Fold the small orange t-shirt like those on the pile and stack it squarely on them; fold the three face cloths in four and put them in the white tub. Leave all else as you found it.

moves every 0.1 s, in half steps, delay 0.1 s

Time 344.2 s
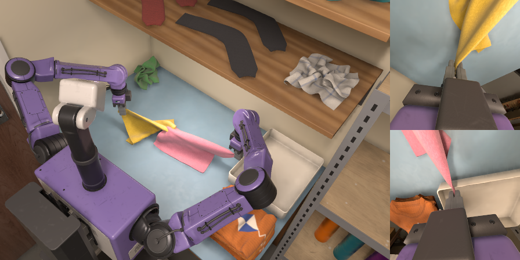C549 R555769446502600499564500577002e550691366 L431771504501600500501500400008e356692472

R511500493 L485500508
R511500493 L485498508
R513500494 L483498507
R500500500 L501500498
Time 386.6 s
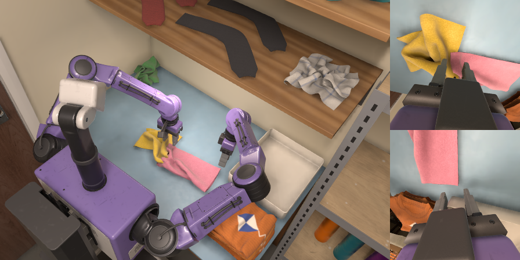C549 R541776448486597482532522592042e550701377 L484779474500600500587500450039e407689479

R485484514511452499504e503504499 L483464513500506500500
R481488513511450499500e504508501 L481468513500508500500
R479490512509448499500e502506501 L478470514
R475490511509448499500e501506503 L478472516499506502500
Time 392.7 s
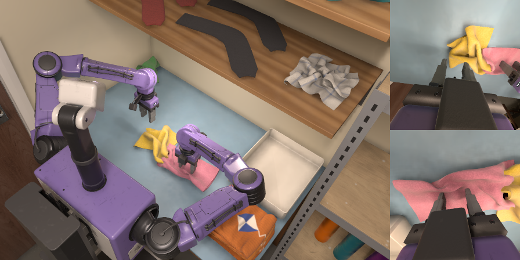C549 R504793448500600501414500551049e551715382 L461763491500600500577500436039e380689480

R500506500498500499493
hold
hold
R500506500500500500500
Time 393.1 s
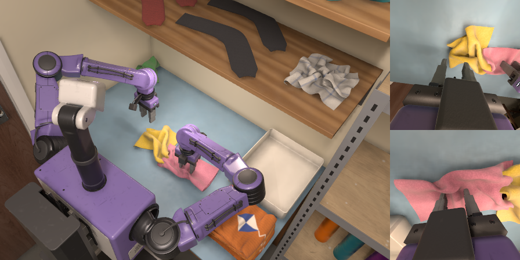C549 R504793448500600500414500551042e551715382 L461763491499600500577500436039e380689480

R500506500500500500494
hold
R501506498
hold
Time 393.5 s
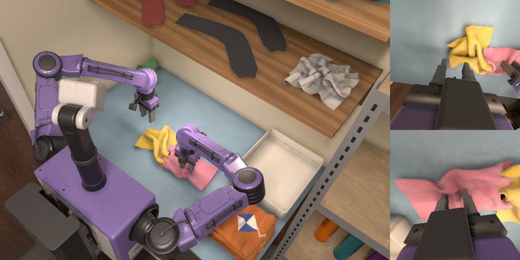C549 R504793448500600500414500551036e551715382 L461763491500600500577500436039e380689480

R501506498500500500493
hold
hold
hold
R501506498499500502494
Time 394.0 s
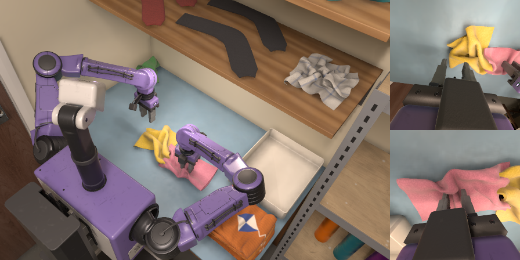C549 R504793448500600501414500551030e551715382 L461763491500600500577500436039e380689480

hold
hold
hold
R500506500498500499493
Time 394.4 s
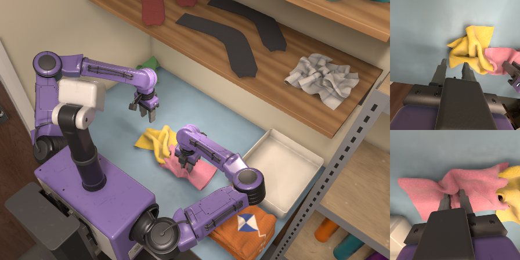C549 R504793448500600501414499551025e551715381 L461763491500600500577500436039e380689480

hold
hold
hold
R500506500500500500492
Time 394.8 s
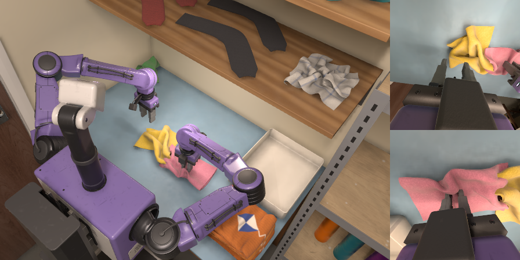C549 R504793448500600500414500551019e551715382 L461763491499600500577500436039e380689480

hold
hold
hold
R501506498500500500493
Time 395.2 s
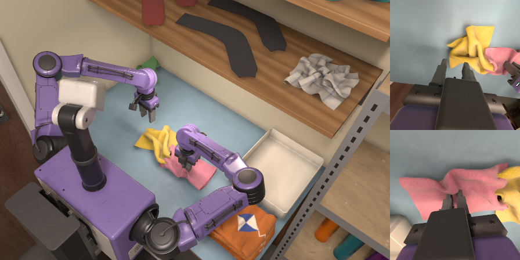C549 R504793448500600500414500551013e551715382 L461763491499600500577500436039e380689480

R501506498500500500493
R501508498500500500497
hold
R501506498500500500494
hold
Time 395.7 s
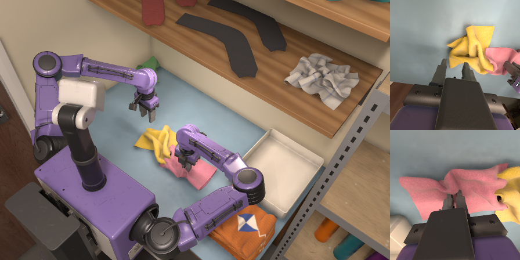C549 R504793448500600501414500551011e551715382 L461763491500600500577500436039e380689480

R502506501500500500495
R502506501499502502495
R500506500499502502495
hold
R501508498500500500500
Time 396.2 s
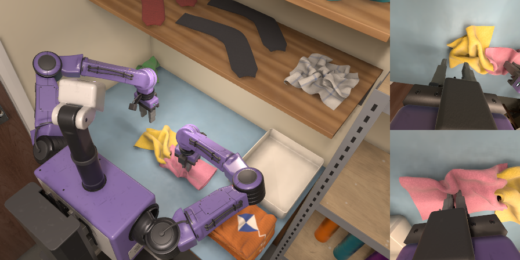C549 R504793448500600501414499551010e551715382 L461763491500600500577500436039e380689480

hold
R501506498
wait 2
R500502500
R500494500
R499480502
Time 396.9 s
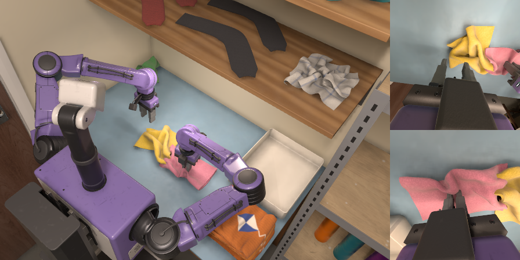C549 R504793448500600501414500551010e551715382 L461763491499600500577500436039e380689480

R497466501498500499500
R494450504
R490440505
R487436508e491470501
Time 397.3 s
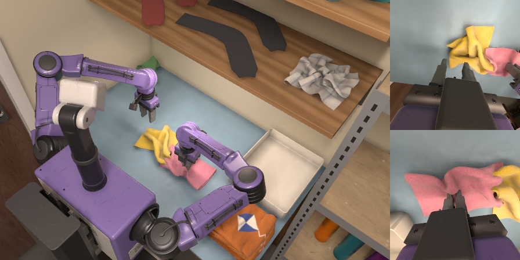C549 R503788448500600500414500551009e550711382 L461763491499600500577500436039e380689480

R487434508
R484436509
R482436511
R478438514
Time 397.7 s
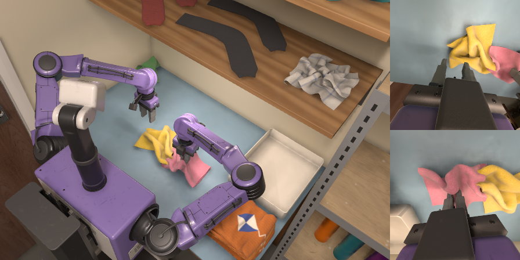C549 R501777449500600500414500551010e548706382 L461763491499600500577500436039e380689480

R475440517
R473446518
R473452518
R478464514e482484515
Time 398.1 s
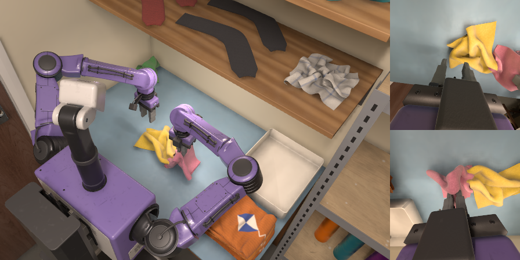C549 R497768452500600500414500551010e544700384 L461763491499600500577500436039e380689480

R484474509e488490511
R492484506e496500507
R495492503499500502500e497498503
Re499502502
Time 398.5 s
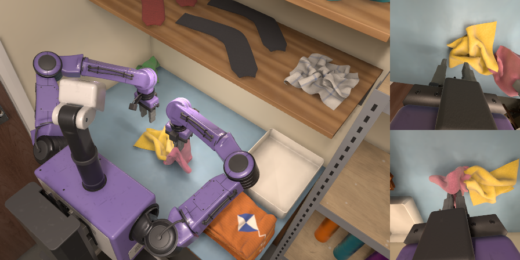C549 R495764454500600500414500551009e543699386 L461763491499600500577500436039e380689480

hold
hold
hold
R500500500501500503500
R499498502504500508500
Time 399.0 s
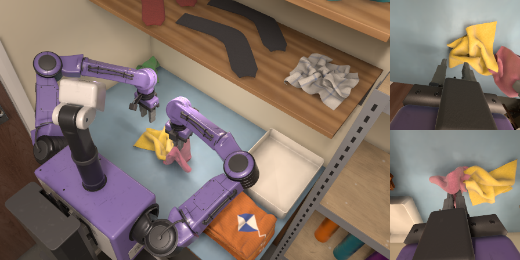C549 R495764454499600499414500551009e543699386 L461763491499600500577500436039e380689480

R497498503509500516500
R495496503515500524500
R495496503521500532500
R494496504523500537500
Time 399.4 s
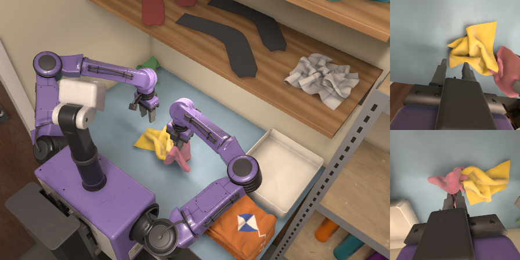C549 R494764454489599506415488551009e547703382 L461763491500600500577500436039e380689480

R494496504525500540500
R494496504526500542500
R495496503526500542500e544568437
R496496501528500543500
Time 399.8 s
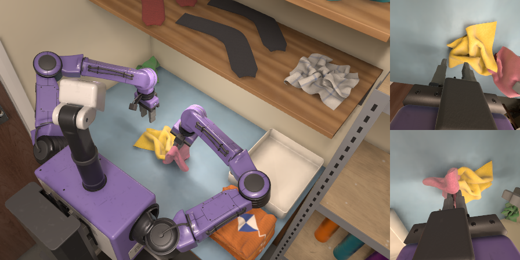C549 R493763455468593518420463547009e555711373 L461763491500600500577500436039e380689480

R497498501528500543500
R499498502528502543500
R499498502525502544500
R500498500526500542500
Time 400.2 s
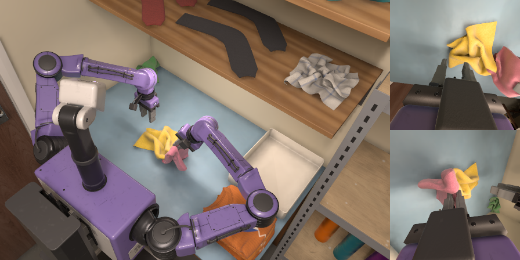C549 R493763455448579531432439541009e559722363 L461763491500600500577500436039e380689480

R503500499525500540500
R504504499521500532500
R511514493
R518528489
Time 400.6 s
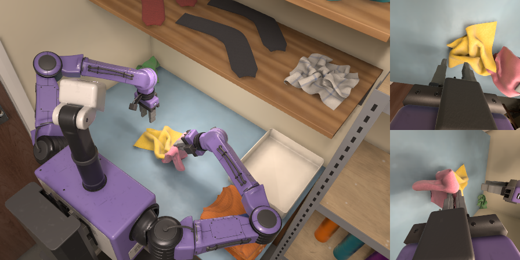C549 R493763455434565539444424533009e561730356 L461763491499600500577500436039e380689480

R527538484501500503500
R530544480e501522473
R527540484499500497500e501516479
R519530487e500516481
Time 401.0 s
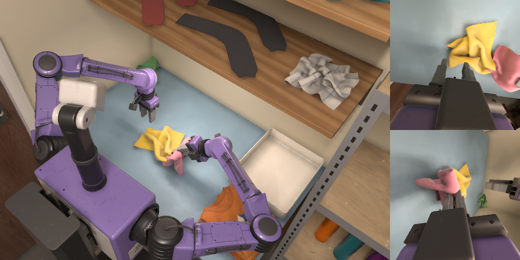C549 R497770452434564539445423532009e561733351 L461763491499600500577500436039e380689480

hold
hold
hold
hold
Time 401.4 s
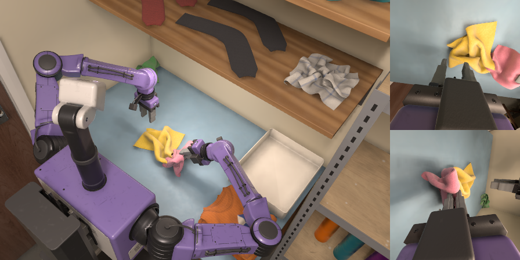C549 R499772451434564539445423533009e561734350 L461763491499600500577500436039e380689480

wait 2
R500500500
R503500499
R506500496
R511500493
R520500485
R530500480
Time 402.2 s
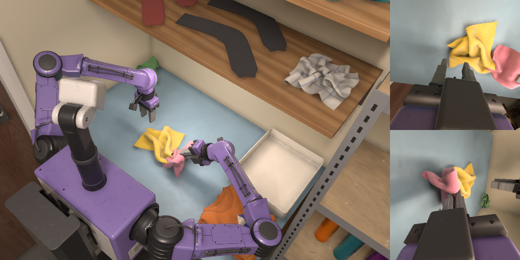C549 R500772451434564539445423533009e561734349 L461763491499600500577500436039e380689480

R540502475
R543502472
R545504473498500499500
R543508472
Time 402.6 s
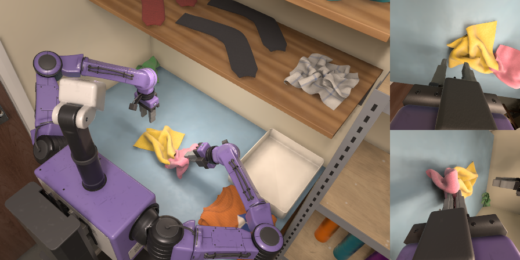C549 R506772447434564539445423533009e562734343 L461763491499600500577500436039e380689480

R542514474496500494500
R540520475493500489500
R535526478492500487500
R530528480492500487500
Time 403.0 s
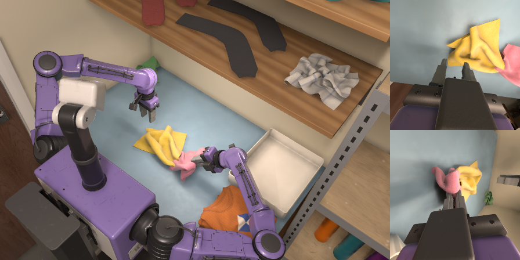C549 R512774443436567538442426535009e562733339 L461763491499600500577500436039e380689480

R522526484
R516518491496500492500
hold
hold
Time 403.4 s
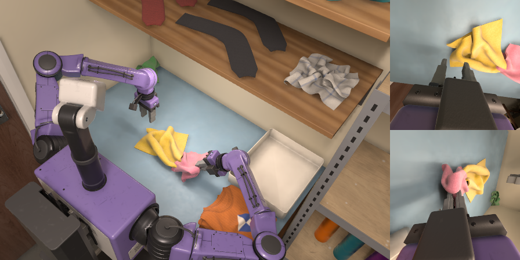C549 R516778441440571536439430537009e562732338 L461763491499600500577500436039e380689480

hold
hold
R501498498499500502500
R506494496503500505500
R511486493505500510500
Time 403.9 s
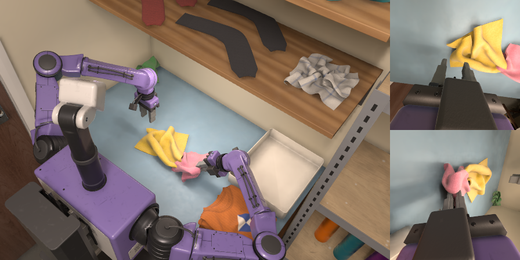C549 R516778441440572536439430537009e562732338 L461763491499600500577500436039e380689480

R518480489508500513500
R523474487511500518500
R527472484514498522500
R527472482513498523500
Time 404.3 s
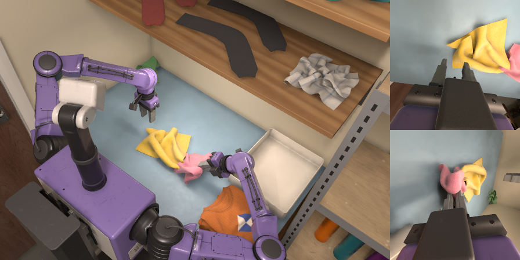C549 R519775439435566539444424534009e561733334 L461763491499600500577500436039e380689480

R529470482515500524500
R527472482513500523500
R525476483512500521500
R522482486509500516500
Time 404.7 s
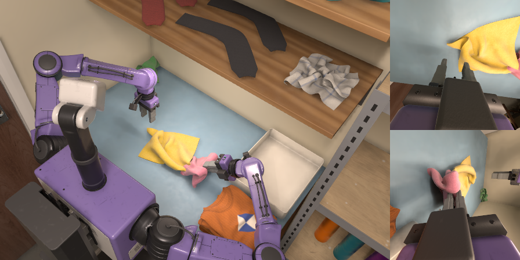C549 R523771436428554543454416528009e560733329 L461763491499600500577500436039e380689480

R514486490507500511500
R510492495504500508500
hold
hold
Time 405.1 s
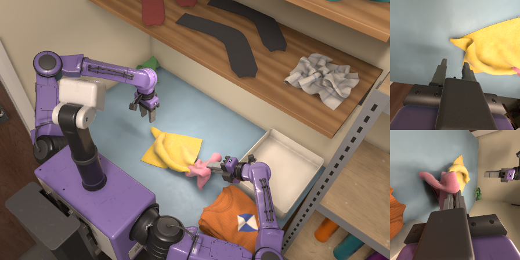C549 R526769435424548545459412525009e560733327 L461763491499600500577500436039e380689480

hold
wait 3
L500500500500504500500e497508503
L499500502500510500500
L500502506500518500500
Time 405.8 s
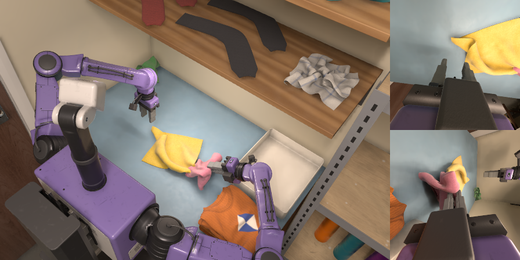C549 R526769435424547545460412525009e560733327 L461763491499600500576500436039e380690480

R498498499502500501500 L501502509500526500500
L501504511500534500500
L503506511500542500500
R501500498 L503508511500546500500
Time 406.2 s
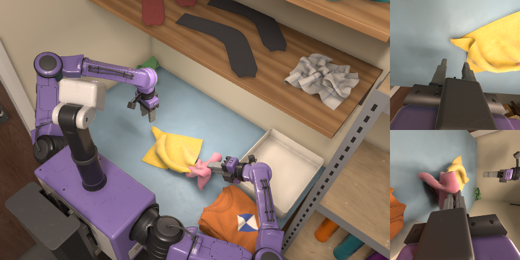C549 R526769435424547545460412524009e560733327 L461764492499600500567500425039e380691481

L502510513501548498500e499524510
L503512511501548498500e498526512
R500500500 L503514511500548500500e498526512
L503516511500548500500
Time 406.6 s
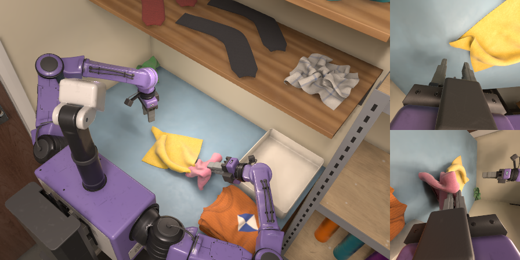C549 R526769435424547545460412524009e560733327 L461765494500600500545500411039e380695483

L503518511500548500500
L503520511500548500500
L503522511500548500503
L503524511500548500500
